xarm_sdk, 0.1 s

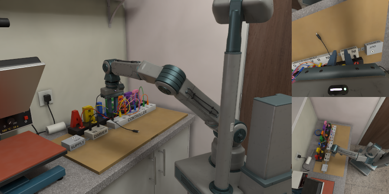R 429 436 179, 7 2 -100, -34 94 0, 23. Base. Camera -652 690 568, 89 -36 -29, -38 -92 -2
arm.set_servo_cartesian([428.6, 435.6, 178.9, -179.7, 4.1, -160.4])
arm.set_gripper_position(181)
base.move(0.0, 0.0, 0.0)

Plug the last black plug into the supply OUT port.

arm.set_servo_cartesian([438.1, 403.4, 171.9, -179.7, -8.4, -153.8])
